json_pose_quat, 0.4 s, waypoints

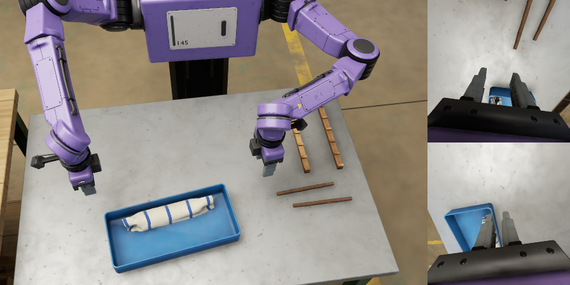R 563 -325 161, 0 0 -100, -98 -18 0, 17. L 519 133 126, 0 -1 -100, 99 15 0, 46. Base. Camera 1147 -74 1209, -55 6 -84, 10 100 1
{"right": {"position": [0.563, -0.325, 0.161], "rotation": [0.002, -0.769, 0.639, -0.001], "gripper": 0.017}, "left": {"position": [0.519, 0.133, 0.126], "rotation": [0.003, 0.651, 0.759, -0.001], "gripper": 0.046}, "base": [0.000, 0.000, 0.000]}

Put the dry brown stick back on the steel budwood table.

{"right": {"position": [0.563, -0.325, 0.160], "rotation": [0.001, -0.769, 0.639, -0.001]}, "left": {"position": [0.544, 0.249, 0.064], "rotation": [0.000, 0.664, 0.748, 0.002]}}
